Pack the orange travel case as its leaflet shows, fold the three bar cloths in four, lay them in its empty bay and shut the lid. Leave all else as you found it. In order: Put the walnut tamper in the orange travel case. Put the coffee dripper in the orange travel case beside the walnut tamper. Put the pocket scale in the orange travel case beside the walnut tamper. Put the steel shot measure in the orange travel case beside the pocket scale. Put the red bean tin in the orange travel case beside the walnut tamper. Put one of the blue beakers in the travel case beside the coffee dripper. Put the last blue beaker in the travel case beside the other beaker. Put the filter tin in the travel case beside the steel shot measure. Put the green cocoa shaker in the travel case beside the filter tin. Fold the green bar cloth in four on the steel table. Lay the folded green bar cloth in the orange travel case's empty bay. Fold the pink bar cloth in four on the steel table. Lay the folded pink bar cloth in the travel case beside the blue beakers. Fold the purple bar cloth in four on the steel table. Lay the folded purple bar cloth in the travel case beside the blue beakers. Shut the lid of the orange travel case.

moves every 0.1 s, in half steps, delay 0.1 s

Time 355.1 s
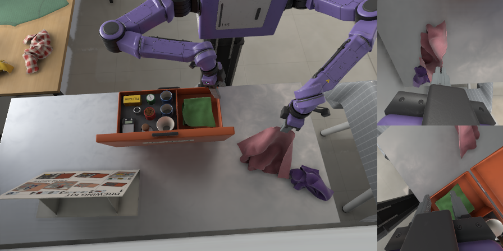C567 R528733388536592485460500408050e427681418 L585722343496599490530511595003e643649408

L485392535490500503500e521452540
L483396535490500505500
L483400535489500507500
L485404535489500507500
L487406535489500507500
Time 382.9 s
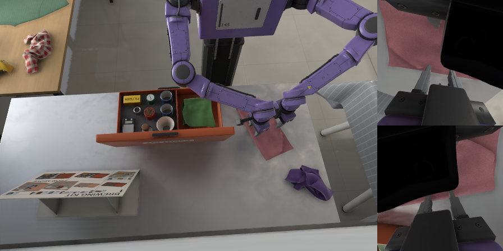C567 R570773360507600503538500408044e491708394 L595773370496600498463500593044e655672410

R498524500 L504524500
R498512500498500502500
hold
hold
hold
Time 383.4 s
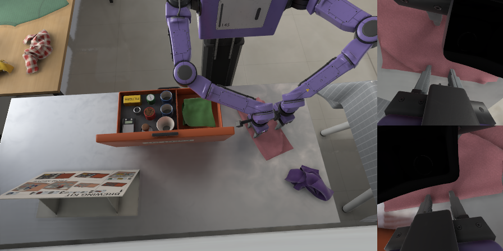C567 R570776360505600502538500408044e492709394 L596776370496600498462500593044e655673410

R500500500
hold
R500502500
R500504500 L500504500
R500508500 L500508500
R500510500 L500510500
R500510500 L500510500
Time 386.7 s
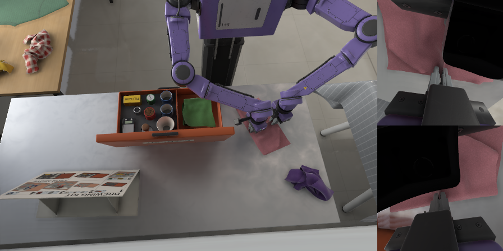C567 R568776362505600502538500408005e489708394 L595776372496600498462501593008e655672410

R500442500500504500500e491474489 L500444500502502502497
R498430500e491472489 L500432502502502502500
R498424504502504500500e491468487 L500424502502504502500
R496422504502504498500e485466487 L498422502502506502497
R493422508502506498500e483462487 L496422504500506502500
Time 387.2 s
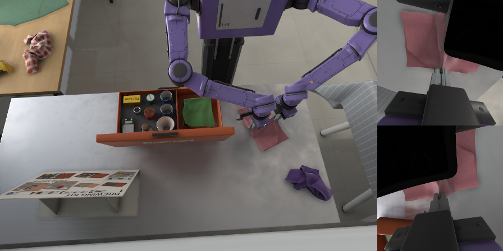C567 R568763363506600502536500407005e487702392 L595763373495600499464499593005e658665413

R491422509500508498500e479462488 L494422506500508502500
R489424515500508500500e479462490 L491424507500508502500
R487424517500510500500e477458490 L489424509500510502500
R487424519502510500500e477458492 L489424509500510500500
R487426519502510498500e477456492 L489426509500510500500
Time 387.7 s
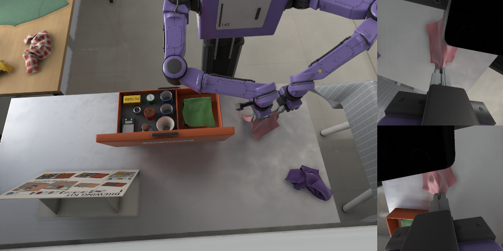C567 R566747365507600502530500405005e482694389 L593747374493600499470499595005e660659418

R487434517502510498500e480464494 L491432507500510500500
R489442515e486466495 L491442507500508502500
R491454511500506500500e488474497 L494456506500508502500
R495466510500506500500 L496468506
R496480506 L498480502
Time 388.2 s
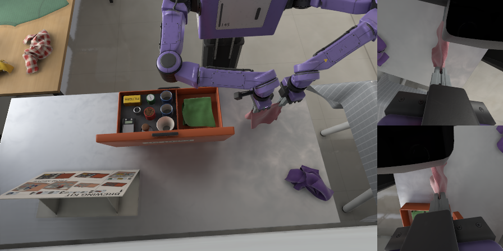C567 R564735368508600502525500403005e479687388 L591735375492600499475499597005e661654421

hold
hold
hold
R500500500
hold
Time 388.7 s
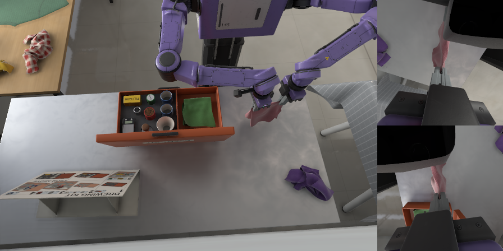C567 R564734369508600502524500403005e478687388 L591734375492600499476499597005e661654421

hold
hold
hold
hold
hold
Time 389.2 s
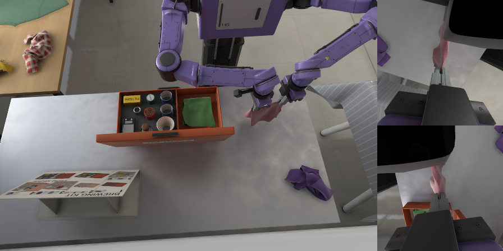C567 R564734369508600502524500403005e478687388 L591734375492600499476499597005e661654421

hold
hold
hold
hold
hold
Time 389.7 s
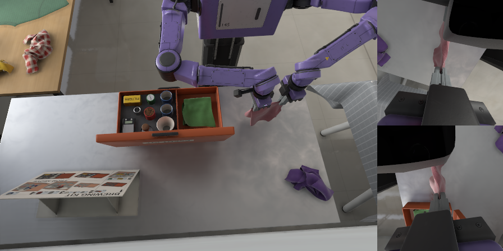C567 R564734369508600502524500403005e478687388 L591734375492600499476499597005e661654421

hold
hold
hold
hold
hold
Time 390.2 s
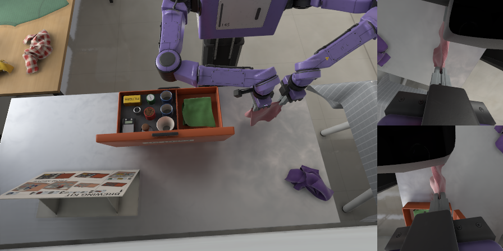C567 R564734369508600502524500403005e478687388 L591734375492600499476499597005e661654421

hold
R488480555 L486480557e511490519
R479466593 L479466595e516482531
R491482539 L491482539e507492513
R507508462 L509508461e489510483
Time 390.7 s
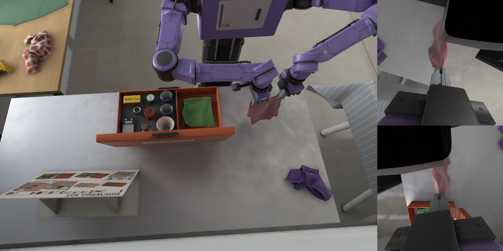C567 R562731378509600501524499403005e474684389 L589731384492600498476500597005e663652425

R504508476 L506508474e493506489
R491494535502500500500 L493492534e507492515
R494496526 L494496528e507492513
R506512472 L506510474e491510485
R513522439 L515522439
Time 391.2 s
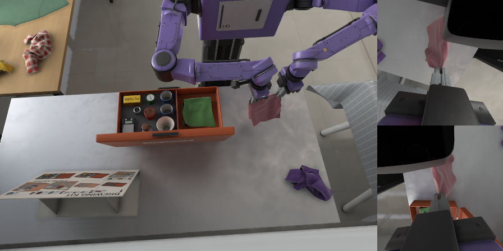C567 R562731376508600502524500403005e475685388 L589731383492600499476499597005e663652424

R512522443
hold
L503504490
hold
hold
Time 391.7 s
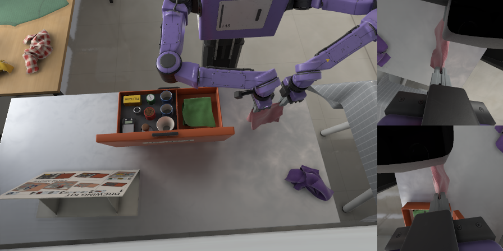C567 R564734368508600502524500403005e478687388 L591734375492600499476499597005e662654421

hold
hold
hold
R500500498
R500498500 L500500502
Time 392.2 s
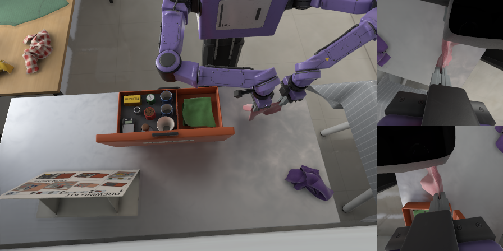C567 R564734368508600502524500403005e478687388 L591734375492600499476499597005e661654421

L500500500
R500500498
hold
hold
hold
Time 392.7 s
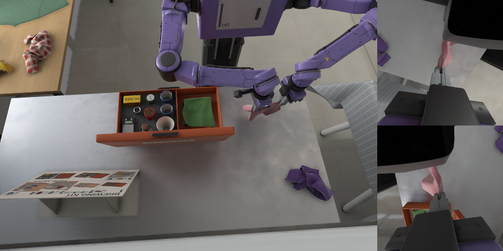C567 R564734368508600502524500403005e478687388 L591735375492600499476499597005e661654421

hold
hold
R500500500
hold
hold
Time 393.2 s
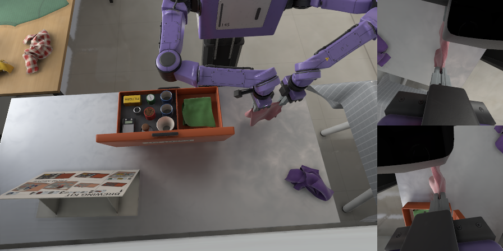C567 R564734368508600502524500403005e478687388 L591734375492600499476499597005e661654421

hold
hold
hold
hold
hold
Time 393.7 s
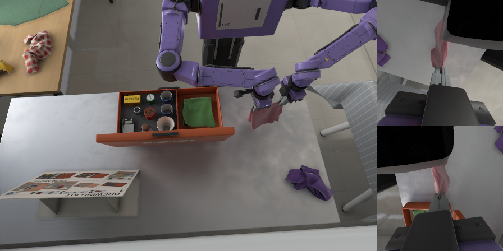C567 R564734368508600502524500403005e478687388 L591734375492600499476499597005e661654421

hold
hold
hold
hold
hold
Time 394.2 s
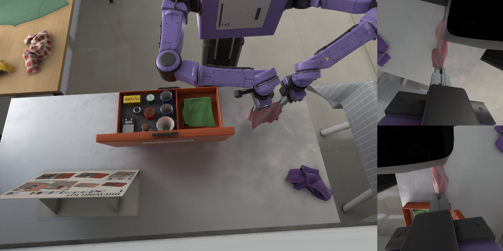C567 R564734368508600502524500403005e478687388 L591734375492600499476499597005e661654421

hold
hold
hold
hold
hold
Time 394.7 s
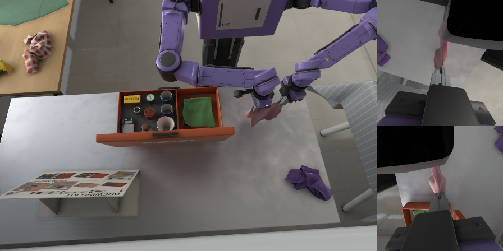C567 R564734368508600502524500403005e478687388 L591734375492600499476499597005e661654421

hold
hold
hold
hold
hold
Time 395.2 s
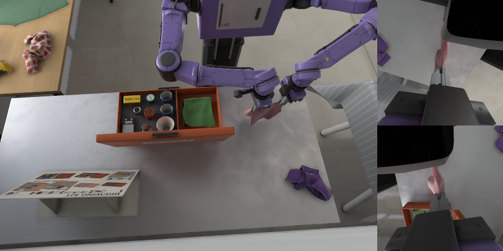C567 R564734368508600502524500403005e478687388 L591734375492600499476499597005e661654421

hold
hold
hold
hold
hold
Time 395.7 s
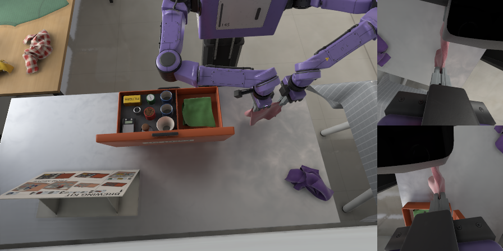C567 R564734368508600502524500403005e478687388 L591734375492600499476499597005e661654421

hold
hold
hold
hold
hold
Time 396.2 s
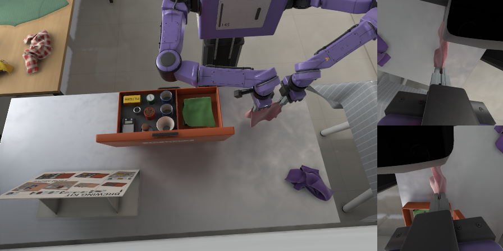C567 R564734368508600502524500403005e478687388 L591734375492600499476499597005e661654421

hold
hold
hold
hold
hold
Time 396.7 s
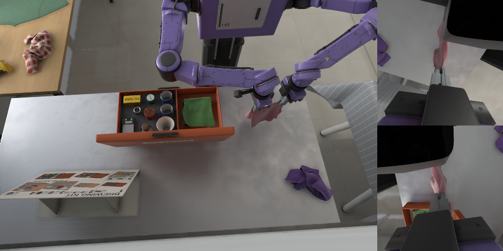C567 R564734368508600502524500403005e478687388 L591734375492600499476499597005e661654421

hold
hold
hold
hold
R490496501500502500500 L492496501500502500500
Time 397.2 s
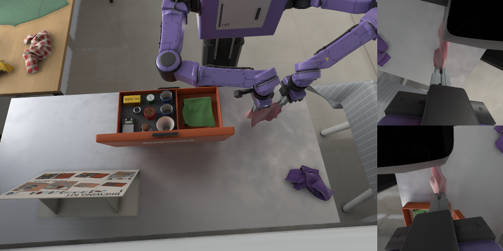C567 R564734368508600502524500403005e478687388 L591734375492600499476499597005e661654421

R480492502 L480492500500504500500
R464488503500504500500 L466486499500506500500
R452484504500506500500e457490507 L452482498500508498500
R436480503500510500500e443492512 L436478497498508500500
R423478504500510502500e433492517 L424478496498510500500
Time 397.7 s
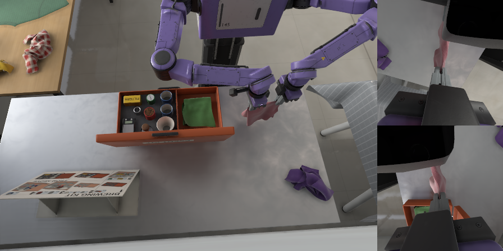C567 R557732369508600502521500402005e471685389 L585732374493600499479499598005e656651417

R415480504500510502500 L416480494498510500500
R412484501500510502500 L412482493500512500500e435490457
R412488499500510500500 L410488491500512500500
R410492497502510500500 L411492489500510502500
R410494497502510500500e427500539 L411496487500510502500
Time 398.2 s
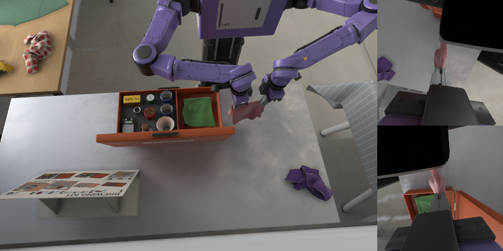C567 R539729368508600501514500401005e455683394 L567729372493600500487500599005e643649408

R410496495502510502500 L411496487500508502500
R410498495500510502500 L409496487500510500500e422506468
R410498495500510500500 L409498487498510500500e422510470
R410500493500508500500 L411500485
R410500491500508500500 L411500485498506502500
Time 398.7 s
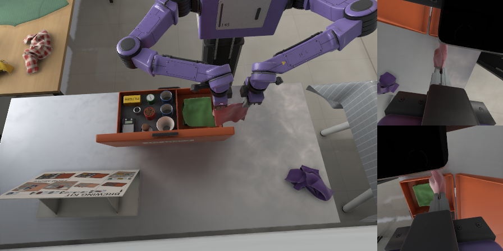C567 R521728367508600500507500400004e441683403 L549728369493600500493500600005e627650401

R411502489 L411502485500506502500
R411504487e454506549 L413504485
R415510485 L417510484e421526486
R421516484 L421516482
R433528483 L433528481
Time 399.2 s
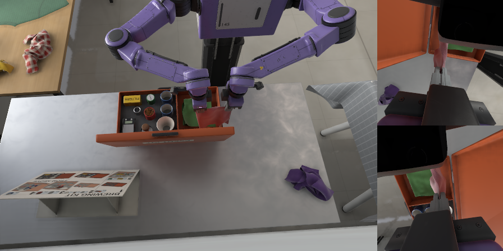C567 R503730364508600500505500400004e431684413 L531730366493600500496499600005e610654398

R445536482500502502500 L445536482
R461544485 L463544485
R473544488 L475546488
R487540491500500500500 L487542491
R494534494 L494534494
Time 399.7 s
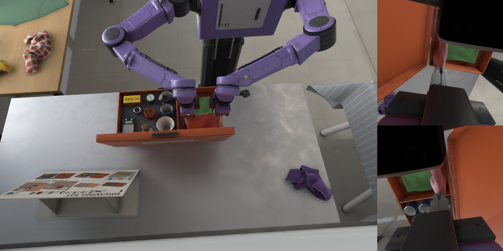C567 R495738361508600500505500400004e428687417 L523738362492600500496500600005e600660396

R498522496
L500510498
hold
hold
hold
